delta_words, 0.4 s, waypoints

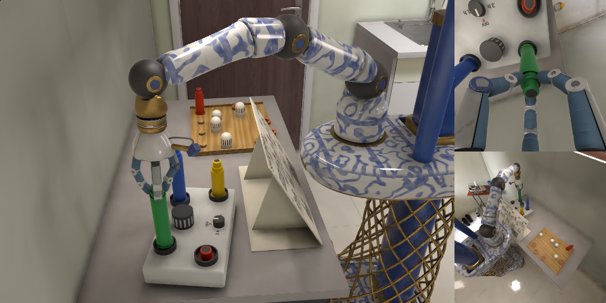R -169 526 726, -5 100 -4, -74 -6 -67, 22, tips 0 -19 145, 17 10 146, -16 10 146. Base. Camera 1552, -2 51 86, 100 3 0

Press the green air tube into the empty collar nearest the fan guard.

R down 23 close 15t500526485i465479471m535480472 B500500500
